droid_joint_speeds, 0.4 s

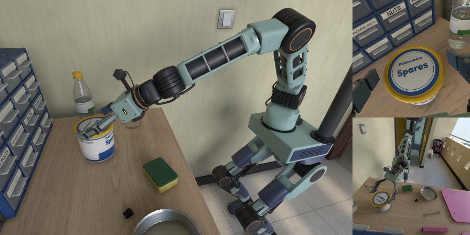R joints -33 38 -30 82 138 -22 74, 792 31 998, 76 -34 -55, -41 -91 0, 131. Torso joints 229. Camera 701 582 1343, -26 -81 -53, -96 28 4

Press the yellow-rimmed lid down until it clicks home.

[-0.01, -0.11, 0.05, 0.01, 0.00, -0.10, -0.07, 0.28, 0.000]
